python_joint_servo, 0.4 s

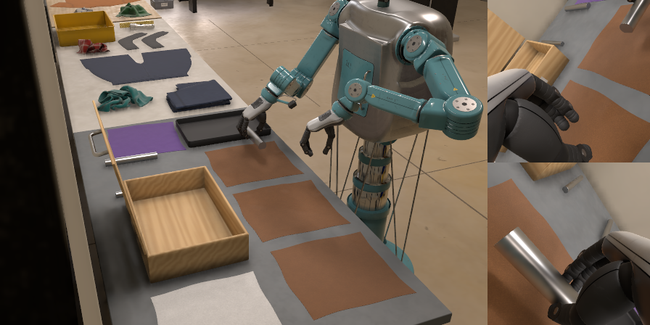R joints 36 5 -47 101 -6 -98 38, 486 -55 933, 0 -17 -98, 100 4 0, 24, tips 15 28 124, 20 66 125, 4 67 125. L joints 36 71 -44 137 48 -66 42, 390 250 1001, -1 0 -100, -94 34 1, 30, tips 15 -24 124, 21 -69 126, 4 -69 125. Torso joints 371. Base. Camera 1080 1492 1736, -30 -82 -48, -94 34 0
right.servo_j([0.625, 0.086, -0.817, 1.769, -0.099, -1.712, 0.670])
right.gripper.move(0.024)
right.move_thumb(0.015, 0.028, 0.124)
right.move_index(0.020, 0.066, 0.125)
right.move_middle(0.004, 0.067, 0.125)
left.servo_j([0.633, 1.247, -0.760, 2.395, 0.837, -1.157, 0.741])
left.gripper.move(0.030)
left.move_thumb(0.015, -0.024, 0.124)
left.move_index(0.021, -0.069, 0.126)
left.move_middle(0.004, -0.069, 0.125)
torso.move(0.371)
base.move(0.000, 0.000, 0.000)

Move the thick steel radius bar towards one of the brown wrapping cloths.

right.servo_j([0.654, -0.029, -0.887, 1.542, -0.166, -1.619, 0.774])
right.gripper.move(0.009)
right.move_thumb(0.017, 0.060, 0.111)
right.move_index(0.020, 0.046, 0.118)
right.move_middle(0.004, 0.057, 0.121)
left.servo_j([0.632, 1.249, -0.759, 2.398, 0.837, -1.156, 0.743])
